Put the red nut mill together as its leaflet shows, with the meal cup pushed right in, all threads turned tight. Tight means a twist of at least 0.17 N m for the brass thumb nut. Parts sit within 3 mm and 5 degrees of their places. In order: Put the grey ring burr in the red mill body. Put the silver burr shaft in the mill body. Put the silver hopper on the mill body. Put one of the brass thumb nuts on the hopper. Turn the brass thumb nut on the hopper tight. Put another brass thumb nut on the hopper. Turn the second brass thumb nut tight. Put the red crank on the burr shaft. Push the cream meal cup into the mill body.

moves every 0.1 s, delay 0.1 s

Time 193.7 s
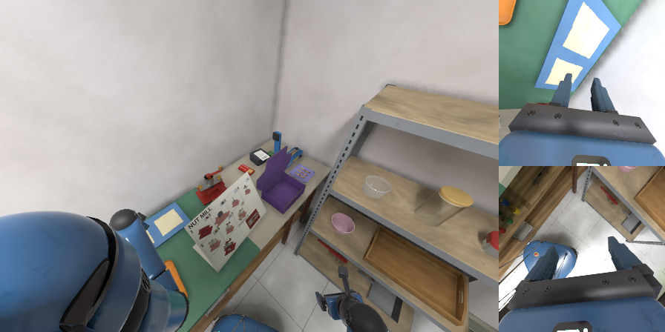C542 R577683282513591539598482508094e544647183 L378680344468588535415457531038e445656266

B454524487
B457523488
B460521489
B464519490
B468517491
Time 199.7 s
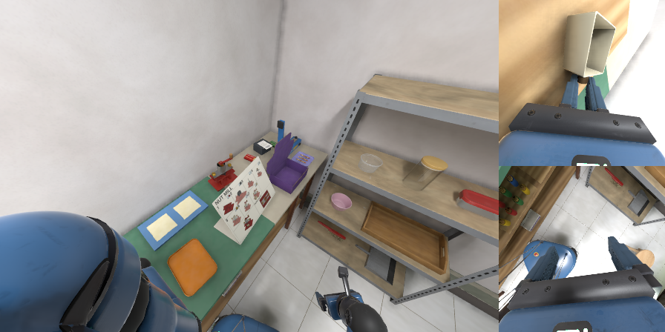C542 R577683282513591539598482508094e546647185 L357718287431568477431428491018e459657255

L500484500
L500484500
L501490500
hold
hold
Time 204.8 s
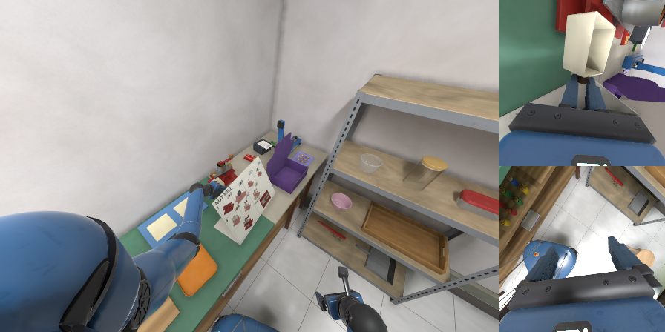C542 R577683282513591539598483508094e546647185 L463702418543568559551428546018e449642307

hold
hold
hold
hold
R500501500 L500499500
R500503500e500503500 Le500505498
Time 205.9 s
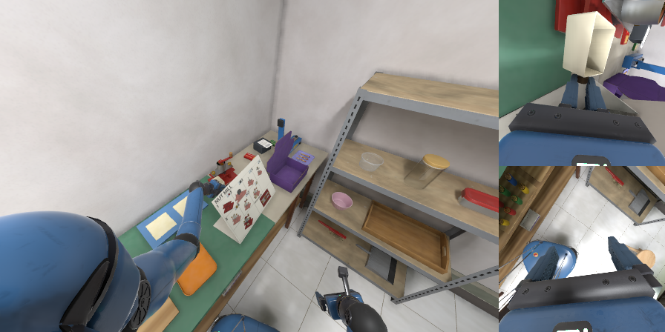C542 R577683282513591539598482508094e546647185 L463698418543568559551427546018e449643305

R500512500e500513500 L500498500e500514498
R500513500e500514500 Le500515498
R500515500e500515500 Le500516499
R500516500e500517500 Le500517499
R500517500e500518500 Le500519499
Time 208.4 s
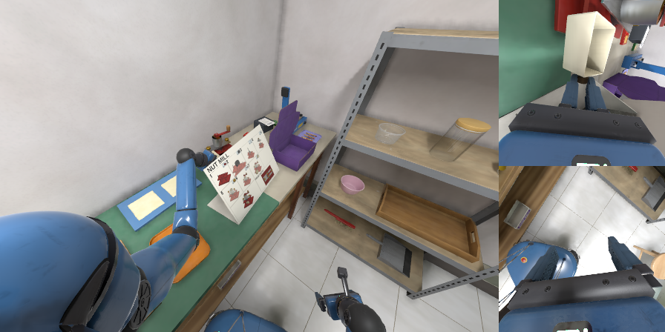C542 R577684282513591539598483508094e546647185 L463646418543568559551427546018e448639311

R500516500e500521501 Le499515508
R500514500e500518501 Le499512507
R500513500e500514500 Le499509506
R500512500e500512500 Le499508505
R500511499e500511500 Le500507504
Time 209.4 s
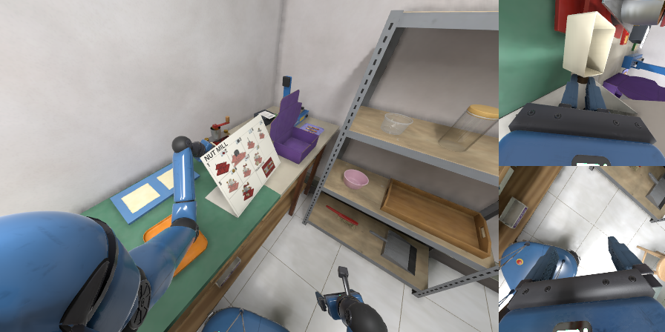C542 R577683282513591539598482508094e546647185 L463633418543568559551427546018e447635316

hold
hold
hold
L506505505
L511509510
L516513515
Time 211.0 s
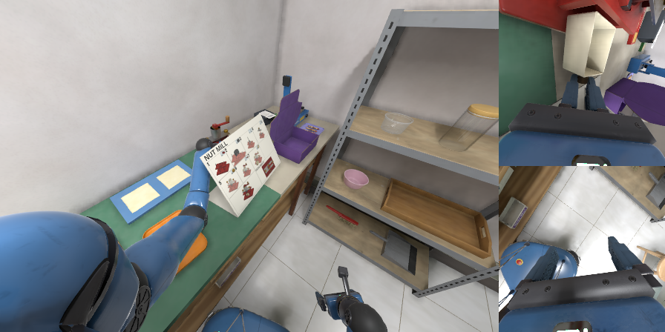C542 R577683282513591539598482508094e546647185 L479647435543569559552428546018e455628324

hold
hold
L498500502
L496501504
L495501505
L495500505
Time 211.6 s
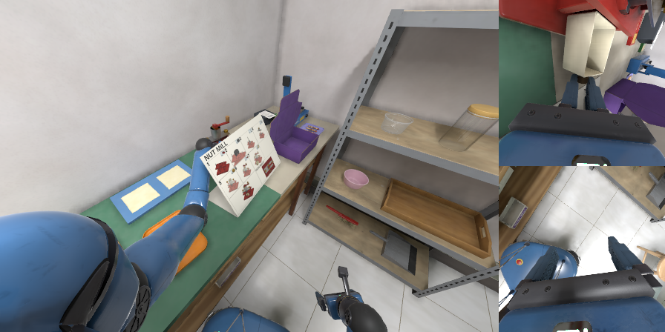C542 R577683282513591539598483508094e546647185 L478648437543569559552428546018e454627325

hold
hold
hold
hold
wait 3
L495499505
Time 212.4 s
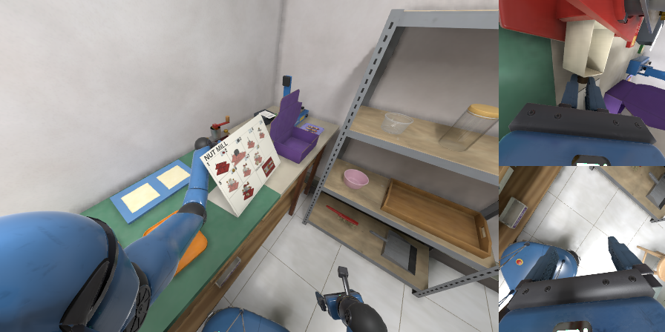C542 R577683282513591539598482508094e546647185 L477648438543569559552428546018e454627325

L490499511
L486500514
L485500515
L485499516
L486499515
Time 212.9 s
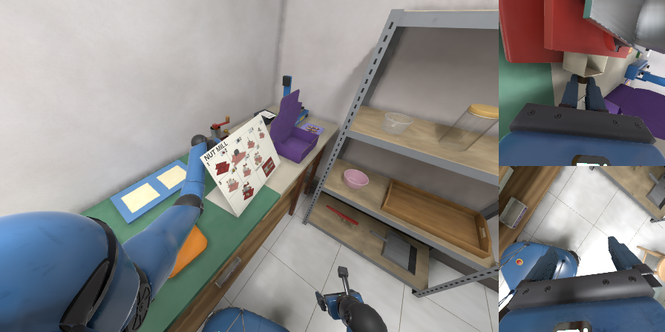C542 R577683282513591539598482508094e546647185 L470648445543569559552428546018e450619332

L489500511
L492499508
L493499506
L494499506
L496500503
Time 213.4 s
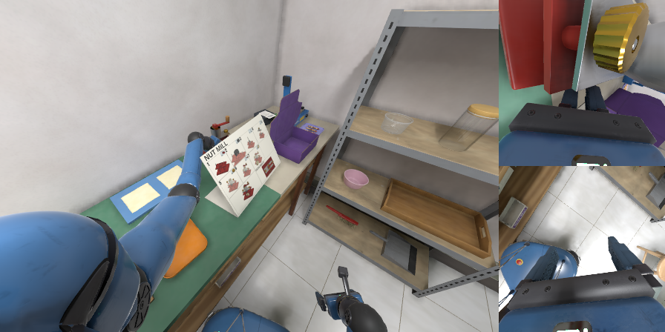C542 R577683282513591539598483508094e546647185 L465648450543568559552428546018e448612336

hold
hold
L499499501
hold
L499499501500500500510
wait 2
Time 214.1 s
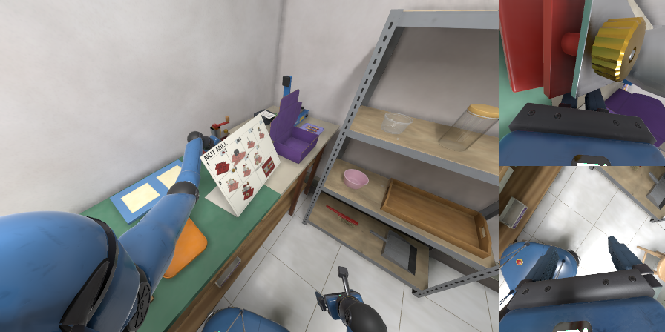C542 R577683282513591539598483508094e546647185 L465648450543569558551428547018e448611337

hold
hold
hold
L500499498
L500495492
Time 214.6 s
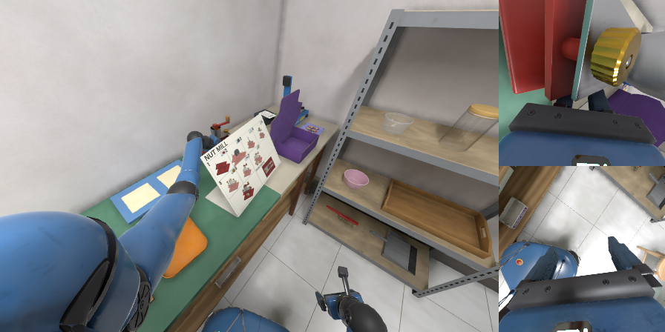C542 R577683282513591539598482508094e546647185 L465648450543569559551428547028e448611336

L500490486
L499486479
L499483475
L499482473500500500500
L499482473
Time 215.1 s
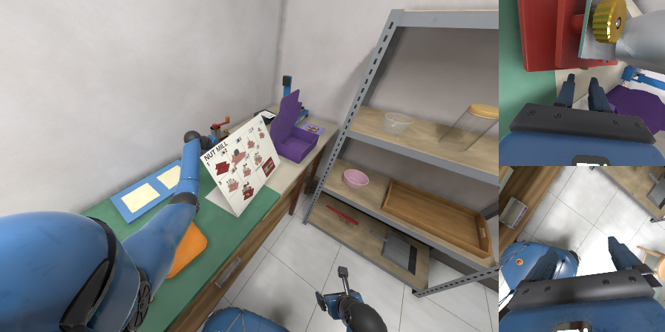C542 R577683282513591539598482508094e546647185 L464641440543569559551428546028e448623328

L499482474
L499482475
L499485478
L499489482
L499493490
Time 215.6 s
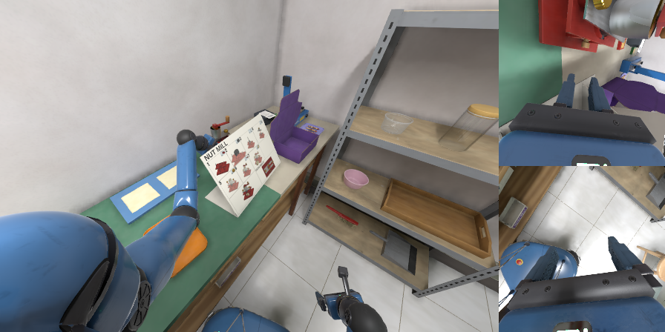C542 R577683282513591539598483508094e546647185 L464632427543568559551428546028e448630322

hold
hold
hold
hold
hold
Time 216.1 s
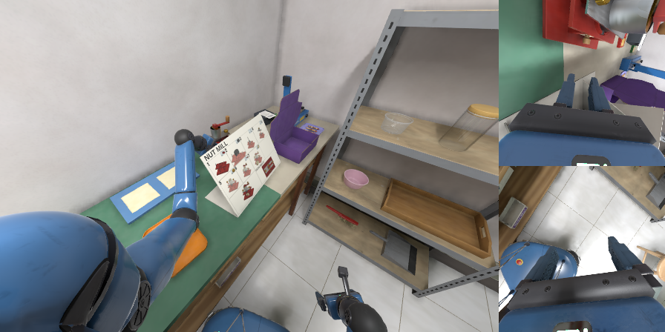C542 R577683282513591539598482508094e546647185 L464631425543569559552428547028e447630322

hold
hold
hold
hold
hold
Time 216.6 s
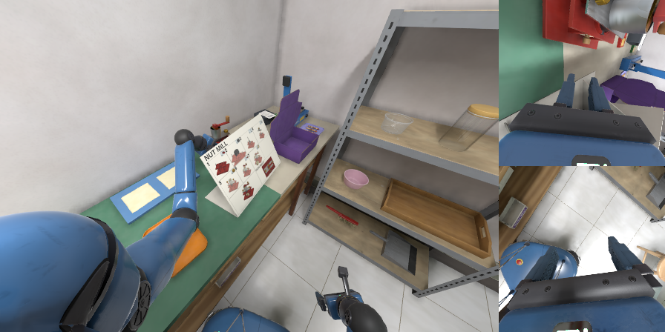C542 R577683282513591539598483508094e546647185 L464631425543569559552428547028e447630322

hold
hold
hold
hold
hold
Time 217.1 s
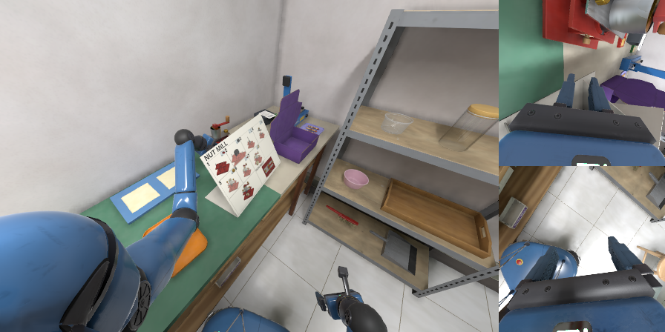C542 R577683282513591539598483508094e546647185 L464631425543569559552428547028e447630322

done
